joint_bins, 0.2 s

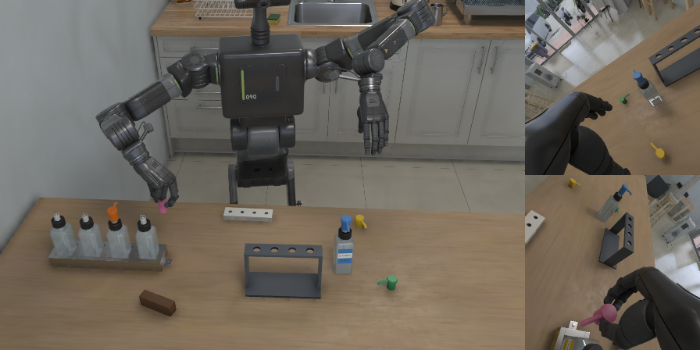R joints 66 53 -44 83 92 -86 -43, 513 -314 1089, 3 -8 -100, 41 91 -6, 20, tips 15 29 124, 24 64 126, 6 64 125, -10 43 56, -22 41 51. L joints -15 124 28 125 90 -55 58, 407 276 1187, 0 0 -100, -100 0 0, 96, tips 15 12 123, 21 -106 124, 4 -106 125, -13 -107 122, -28 -104 102. Torso joints 373. Base. Camera 1732 -91 2014, -82 4 -57, 6 100 -2

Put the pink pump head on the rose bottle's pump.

131 142 133 122 123 124 134 14 128 128 128 128 128 128 128 128 128 128 128 128 128 128 128 128 128 128 128 128 128 128 255 128 128 128 128 128 128 128 128 128 128 128 128 128 128 128 128 128 128 128
